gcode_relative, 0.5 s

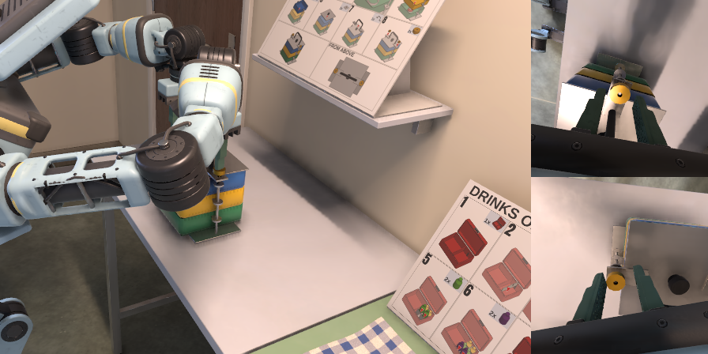R 529 -218 201, 0 1 -100, -31 95 1, 36. L 550 -28 195, 0 1 -100, 100 6 0, 36. Base. Camera 46 -1097 711, 51 72 -48, 84 -54 9

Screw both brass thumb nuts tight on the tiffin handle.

T1 G91 G1 X13.7 Y-6.5 Z-4.3 A0.1 B-0.2 C11.3 S36.2
